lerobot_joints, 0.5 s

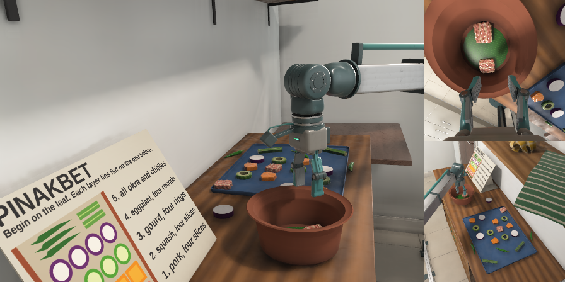R joints 36 94 197 197 0 -94 4, 735 -505 124, 0 0 -100, -65 -76 0, 55. Torso joints 657. Base. Camera 1488 -303 447, -84 -48 -26, -48 87 -8
{"j1.pos": 36.4, "j2.pos": 94.4, "j3.pos": 196.8, "j4.pos": 196.8, "j5.pos": 0.0, "j6.pos": -94.5, "j7.pos": 3.8, "grip.pos": 57, "t1.pos": 656.6, "forward.pos": 0.0, "left.pos": 0.0, "turn_left.pos": 0.0}

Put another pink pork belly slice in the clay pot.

{"j1.pos": 44.8, "j2.pos": 95.2, "j3.pos": 208.9, "j4.pos": 208.9, "j5.pos": 0.1, "j6.pos": -95.3, "j7.pos": 7.8, "grip.pos": 57, "t1.pos": 656.5, "forward.pos": -0.1, "left.pos": 0.0, "turn_left.pos": 0.0}
